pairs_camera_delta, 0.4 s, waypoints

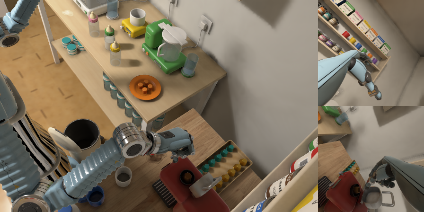R 72 156 815, 17 81 56, 78 -45 43, 9, tips 17 65 127, 16 112 127, 6 69 81, -9 63 72, -21 61 63. L -191 -486 868, 80 54 -25, -57 81 -10, 108, tips 16 -23 126, 25 -155 127, 7 -155 127, -11 -156 122, -28 -156 103. Camera 1994, 13 -55 -83

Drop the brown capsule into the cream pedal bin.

R: position x=+27 y=+63 z=+34 rotation rx=+0.1 ry=+0.0 rz=+0.0 grip=-1 thumb thumb_x=-1 thumb_y=+1 thumb_z=+0 index index_x=-1 index_y=+0 index_z=+0 middle middle_x=+0 middle_y=-1 middle_z=+0 ring ring_x=+0 ring_y=-1 ring_z=+0 little little_x=+1 little_y=+0 little_z=+0 | L: position x=+1 y=+1 z=+0
